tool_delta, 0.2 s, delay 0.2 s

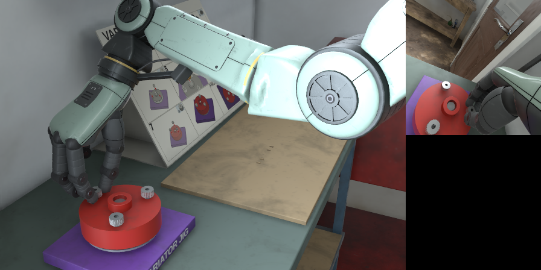R -164 384 621, 0 100 0, -72 0 -70, 10, tips 20 42 148, 31 71 150, 8 71 149, -13 49 76. Camera 1278, 0 43 90, 100 0 0

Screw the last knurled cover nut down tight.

R501501501501501524490t502519494i498490497m500492497r500500496
